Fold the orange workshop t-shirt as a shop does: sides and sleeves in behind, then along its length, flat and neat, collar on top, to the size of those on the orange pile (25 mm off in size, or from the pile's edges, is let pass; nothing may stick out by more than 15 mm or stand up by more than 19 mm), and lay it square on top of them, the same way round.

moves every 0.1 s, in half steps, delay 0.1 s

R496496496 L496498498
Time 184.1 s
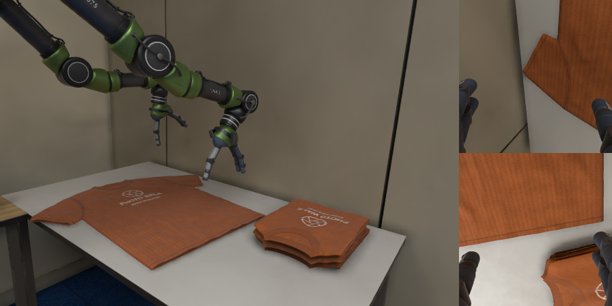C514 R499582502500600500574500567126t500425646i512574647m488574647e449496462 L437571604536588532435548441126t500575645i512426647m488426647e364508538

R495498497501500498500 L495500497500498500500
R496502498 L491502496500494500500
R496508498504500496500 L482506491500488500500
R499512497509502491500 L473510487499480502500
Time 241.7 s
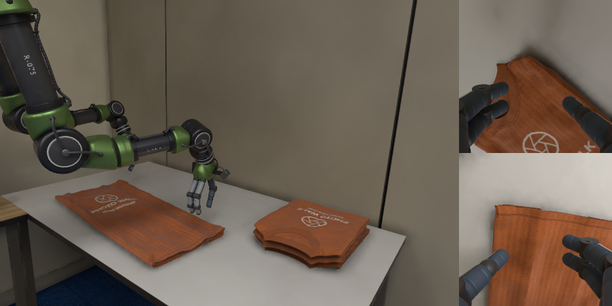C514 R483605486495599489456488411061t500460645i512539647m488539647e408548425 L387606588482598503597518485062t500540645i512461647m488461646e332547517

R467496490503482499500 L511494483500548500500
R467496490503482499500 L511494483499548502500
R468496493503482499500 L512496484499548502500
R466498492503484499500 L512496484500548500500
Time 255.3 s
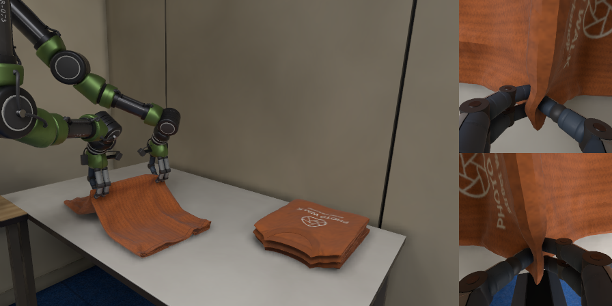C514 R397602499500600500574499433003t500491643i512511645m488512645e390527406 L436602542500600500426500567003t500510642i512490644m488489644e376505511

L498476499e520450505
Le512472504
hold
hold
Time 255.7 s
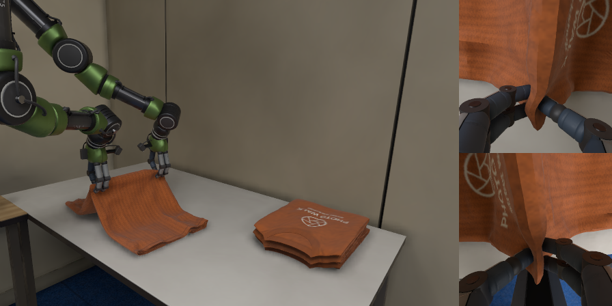C514 R397598499500600499574499433003t500491643i512511645m488512645e390520406 L437598542500600500426500567003t500510642i512490644m488489644e378496511

hold
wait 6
R498496499 L497494501
R496492498502500501500 L497492501498502499500
R496488498 L497486501496502496500
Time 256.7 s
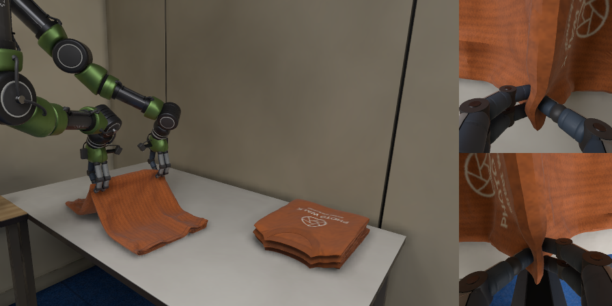C514 R397598499500600500574499433003t500491643i512511645m488512645e390520406 L437598542500600500426500567003t500510642i512490644m488489644e378496511

R496482498 L499480502494500495500
R498474499 L499474502491500491500
R500468500 L499466502490500488500
R502460501499500497500 L498460504487500485500
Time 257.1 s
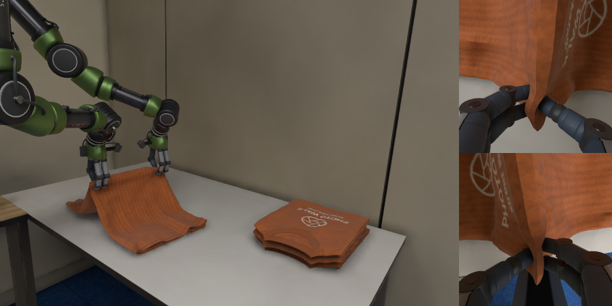C514 R397595499500600500574500433003t500491643i512511645m488512645e390520405 L437595542503600497426504567003t500510642i512490644m488489644e373500511

R501454503 L499452502484500483500
R503446504497500496500 L500446504483500480500
R504442504497500496500 L502442505481500480500
R504440504496500496500 L504440506481500480500
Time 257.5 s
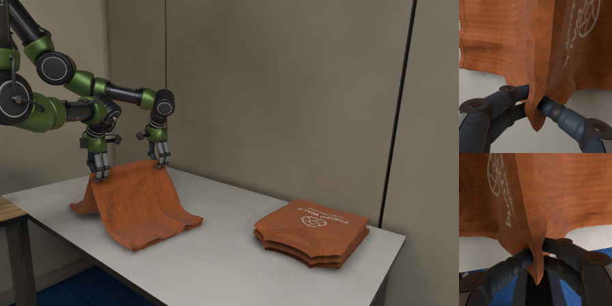C514 R398588499501600500574499433003t500491643i512511645m488512645e389520404 L437588543512599489427516567003t500509642i512490644m488489644e364507511

R507440504494500495500 L504440506481500480500
R509440504493500492500i500479490 L505442507481500480500
R513440504489498490500 L509442509481498480500
R516444504487496487500 L510444512481496480500
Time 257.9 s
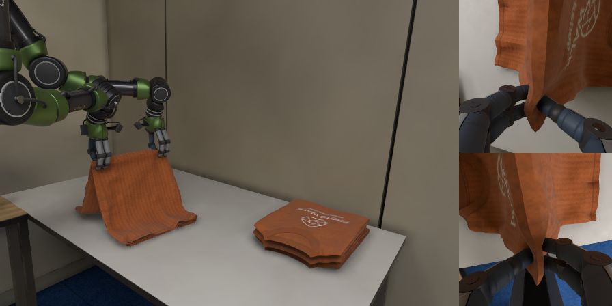C514 R399578500504600497574495433003t500491643i512511645m488512645e390520406 L438579544524595478430532564003t500509642i512489645m488489645e358510512

R518448504484494483500 L510448512483494480500
R521454503483494480500 L510454512486494484500
R519460503482492478500 L510458512487492485500i500520490
R520464501482492478500 L508462511489492486500
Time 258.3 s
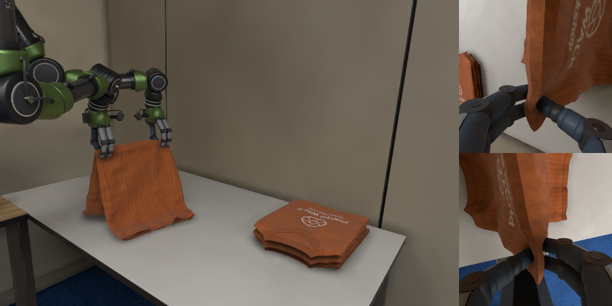C514 R402570501513599489575483436003t500491642i512512645m488512645e391520411 L441570545535589470433546558003t500509642i512489645m488488645e355511514

R520466501482492478500 L508466511489492486500
R521466499482490478500 L506468510490492488500
R521468497484490479500 L506468510490490488500
R522468495484490479500 L505468507490490488500
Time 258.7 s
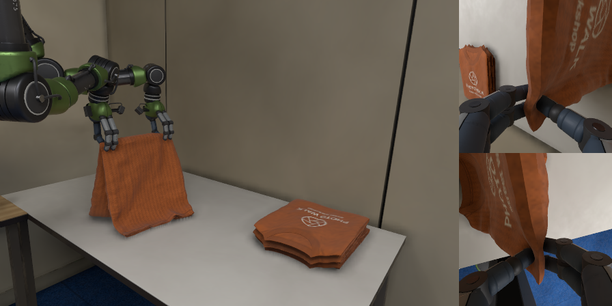C514 R406564501526594480574467442003t500491642i512512645m488512645e392520418 L442564547543584466434554552003t500508642i512489645m488488645e354511515

R523470494484490479500 L505470507493488488500
R524472492485488477500 L504470506493488488500
R522474491486486478500 L503472504493486488500
R525474490486486478500 L503474504492486489500
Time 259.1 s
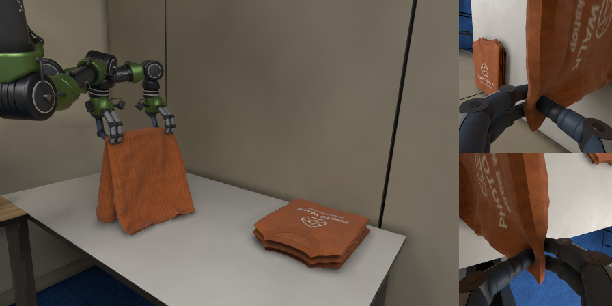C514 R411559500539588473573453450003t500492642i512512645m488512645e393520422 L444559549551579466435561545003t500508641i512489645m488488645e353511516

R526476488486486478500 L501476503492486489500
R527478486486486478500 L501476503494486490500
R527480486488484479500 L502478501495484488500
R528480485490484479500 L501478498495484488500
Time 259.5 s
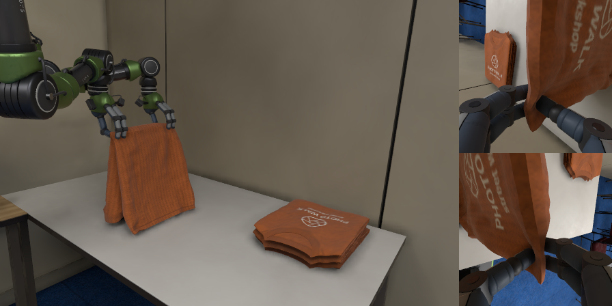C514 R416555498552580470570440460003t500492642i512512645m488512645e393520424 L444555550558574467435567537002t500508641i512489645m488488645e351512516

R530480484490482479500 L499480497495482491500
R531480482490482479500 L496478498495482491500
R532480480492480480500 L496478498495480491500
R535480479493478483500 L496478496495478491500
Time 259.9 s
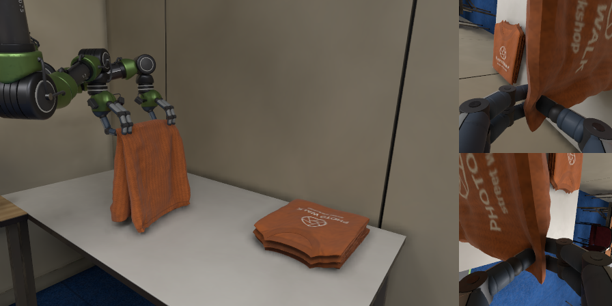C514 R421552496564572472565430471003t500492641i512512645m488513645e392520423 L445552550565570471436571528002t500508641i512489645m488488645e348513515

R536478477493476483500 L495478493497478492500
R537478478495476484500 L493478492497476492500
R537480478496476485500 L489478490497476492500
R537480478498476486500 L487480489497474492500
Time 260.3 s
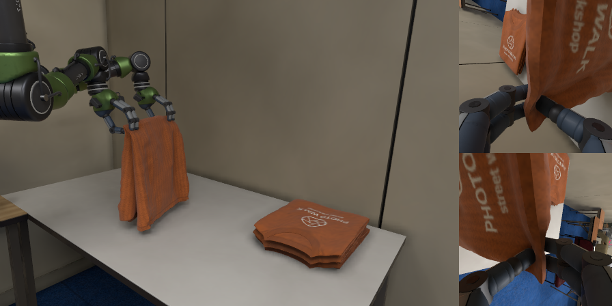C514 R427548493574564478561423482003t500492641i512512646m488513645e392520418 L444548550572566478436575519002t500508641i512489645m488488645e344515512

R537480478498474486500 L487480489499474493500
R539480479497474487500 L487480489499474493500
R539482479497472487500 L487482487501474494500
R541484480498472490500 L486482484500474496500
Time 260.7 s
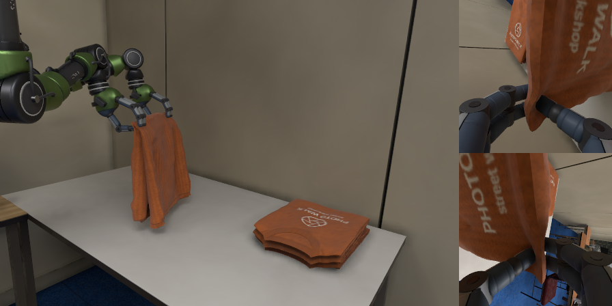C514 R434545490581558489557418492003t500492641i512512646m488513645e392520412 L443545548577563489438578509002t500508641i512489645m488488645e339517509

R542486478500472491500 L487484482500472496500
R544486479501472494500 L485486481500472496500
R544488479500472496500 L486490478500472496500
R544490479499472497500 L486490475499472497500
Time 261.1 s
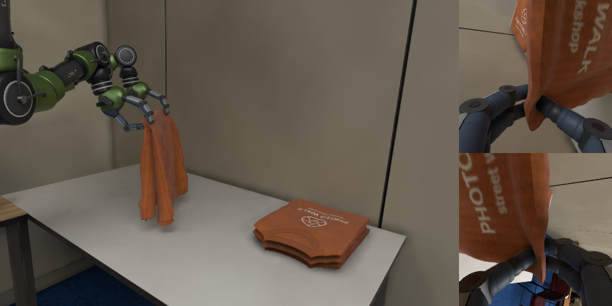C514 R442542487584554502554416501003t500492641i512512646m488513645e390520404 L441542546579561502439579499002t500508641i512489645m488488645e335518505

R545492477501472498500 L487492471499472497500
R546492478500472500500 L488490470501472498500
R547492477500472500500 L488492465501472498500
R546492478499470502500 L489492463501472498500
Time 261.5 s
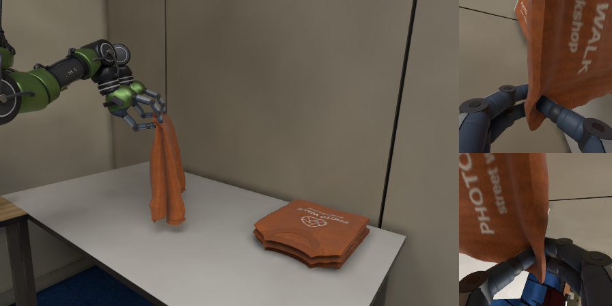C514 R450541484583553516552415510003t500492641i512512645m488513645e387519398 L439541542579560514441580489002t500508641i512489645m488488645e330519501

R547492477499470502500 L490494462501470498500
R546492478499470502500 L491496460501470498500
R544494479499472502500 L492494458499472497500
R543496481499472502500 L490496457499472497500
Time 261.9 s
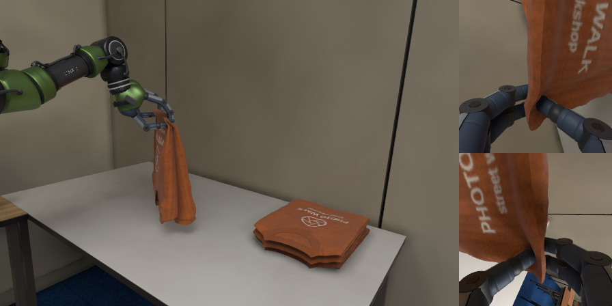C514 R458540481578555529551416519002t500492641i512512645m488513645e382518396 L437540536576559528444581480002t500508641i512489645m488489645e327520498

R543496481499472502500 L490496457500472500500
R544496484498472499500 L490496457500472500500
R543496486498472499500 L491498455500472500500
R539498488497472501500 L491498455500472500500
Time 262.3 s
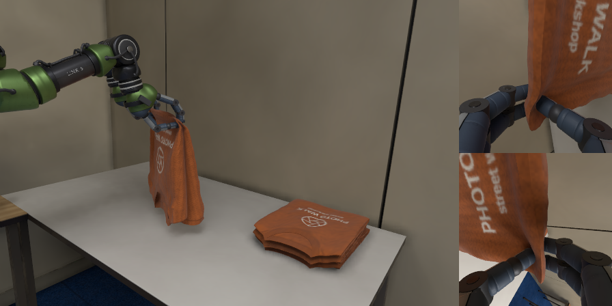C514 R465540478572556541548417527002t500492641i512512645m488513645e378518399 L436540530570559540449581471002t500508641i512489645m488489645e325520497

R538498487499472502500 L491498455500472500500
R537498489499472502500 L490498453500472500500
R535498488499472502500 L490498453500472500500
R531498491497472501500 L490500453500472500500
